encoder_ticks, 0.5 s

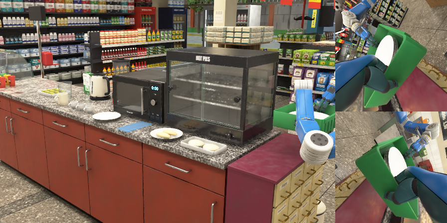R joints 68 81 -47 121 110 -60 -40, 499 -146 220, 34 0 -94, 0 100 0, 0, tips 16 39 124, 22 53 125, 3 53 125. L joints 50 64 -20 120 97 -79 -36, 499 147 220, 34 1 -94, -1 100 1, 0, tips 15 -40 124, 21 -53 126, 4 -54 126. Torso joints 611. Base. Camera -141 1665 700, 67 -69 -27, -71 -70 0
2827,2966,1511,3421,3298,1369,1588,0,16,39,124,22,53,125,3,53,125,2622,2782,1817,3411,3155,1147,1642,0,15,-40,124,21,-53,126,4,-54,126,611,0,0,2048

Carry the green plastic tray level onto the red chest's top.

2846,2891,1492,3324,3279,1340,1550,0,21,73,106,19,30,113,6,36,115,2649,2752,1790,3324,3142,1138,1588,0,21,-74,104,19,-25,110,5,-40,118,612,0,0,2048
